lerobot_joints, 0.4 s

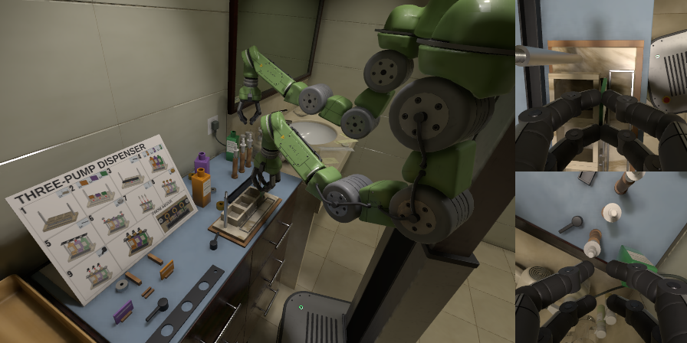R joints 25 12 77 25 119 149 80, 535 -408 239, 0 0 -100, 97 25 0, 10, tips 18 -13 147, 18 12 146, -18 12 146, -18 -13 146. L joints -43 -18 68 59 47 -123 70, 393 -116 112, 7 -17 -98, -95 28 -11, 0, tips 18 7 145, 18 -7 146, -18 -5 144, -18 5 144. Torso joints 771. Base. Camera 287 656 650, 15 -84 -52, -97 -22 8
{"right_j1.pos": 24.9, "right_j2.pos": 12.2, "right_j3.pos": 76.5, "right_j4.pos": 24.6, "right_j5.pos": 118.9, "right_j6.pos": 149.3, "right_j7.pos": 79.6, "right_grip.pos": 8, "right_thumb_x.pos": 18.4, "right_thumb_y.pos": -13.3, "right_thumb_z.pos": 146.8, "right_index_x.pos": 18.4, "right_index_y.pos": 12.5, "right_index_z.pos": 146.4, "right_middle_x.pos": -18.4, "right_middle_y.pos": 12.4, "right_middle_z.pos": 146.2, "right_ring_x.pos": -18.4, "right_ring_y.pos": -12.7, "right_ring_z.pos": 146.5, "left_j1.pos": -42.6, "left_j2.pos": -18.1, "left_j3.pos": 68.1, "left_j4.pos": 58.9, "left_j5.pos": 47.2, "left_j6.pos": -123.2, "left_j7.pos": 69.6, "left_grip.pos": 0, "left_thumb_x.pos": 18.3, "left_thumb_y.pos": 7.0, "left_thumb_z.pos": 145.0, "left_index_x.pos": 18.4, "left_index_y.pos": -7.1, "left_index_z.pos": 145.8, "left_middle_x.pos": -18.4, "left_middle_y.pos": -5.3, "left_middle_z.pos": 144.4, "left_ring_x.pos": -18.4, "left_ring_y.pos": 4.9, "left_ring_z.pos": 144.5, "t1.pos": 770.6, "forward.pos": 0.0, "left.pos": 0.0, "turn_left.pos": 0.0}

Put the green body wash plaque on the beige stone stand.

{"right_j1.pos": 24.9, "right_j2.pos": 12.1, "right_j3.pos": 76.5, "right_j4.pos": 24.6, "right_j5.pos": 119.0, "right_j6.pos": 149.2, "right_j7.pos": 79.7, "right_grip.pos": 8, "right_thumb_x.pos": 18.4, "right_thumb_y.pos": -13.3, "right_thumb_z.pos": 146.9, "right_index_x.pos": 18.4, "right_index_y.pos": 12.7, "right_index_z.pos": 146.5, "right_middle_x.pos": -18.4, "right_middle_y.pos": 12.7, "right_middle_z.pos": 146.3, "right_ring_x.pos": -18.4, "right_ring_y.pos": -12.6, "right_ring_z.pos": 146.4, "left_j1.pos": -43.7, "left_j2.pos": -18.5, "left_j3.pos": 68.2, "left_j4.pos": 59.1, "left_j5.pos": 45.7, "left_j6.pos": -123.6, "left_j7.pos": 70.6, "left_grip.pos": 0, "left_thumb_x.pos": 18.4, "left_thumb_y.pos": -7.2, "left_thumb_z.pos": 137.7, "left_index_x.pos": 18.4, "left_index_y.pos": 15.7, "left_index_z.pos": 133.3, "left_middle_x.pos": -18.4, "left_middle_y.pos": 15.9, "left_middle_z.pos": 132.7, "left_ring_x.pos": -18.4, "left_ring_y.pos": -15.8, "left_ring_z.pos": 132.8, "t1.pos": 770.7, "forward.pos": -0.1, "left.pos": 0.0, "turn_left.pos": 0.0}
